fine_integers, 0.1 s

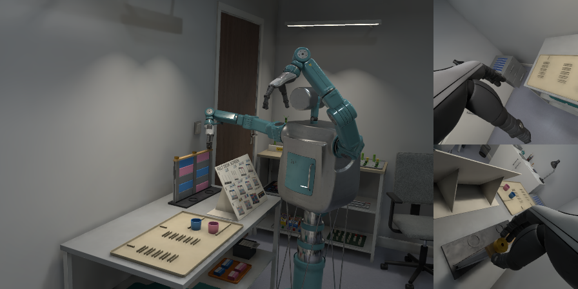R 254 -671 283, 1 1 -100, 59 81 1, 36, tips 15 21 124, 21 72 125, 4 72 125. L 479 183 624, 0 0 -100, -100 0 0, 96, tips 15 12 123, 21 -106 124, 4 -106 125. Base. Camera 1537 1370 750, -54 -82 -18, -84 54 4
25434,-67123,28314,9678,29830,125,3571,1479,2148,12420,2090,7211,12535,372,7226,12533,47919,18342,62388,22208,-22195,-43,9600,1520,1198,12310,2118,-10567,12424,410,-10621,12529,0,0,0

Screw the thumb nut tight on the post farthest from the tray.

25320,-67158,28214,8626,30241,-2,3566,1497,2156,12422,2087,7216,12533,373,7232,12530,47831,18369,62416,22207,-22195,-41,9600,1520,1198,12310,2118,-10567,12424,410,-10621,12529,3,5,0
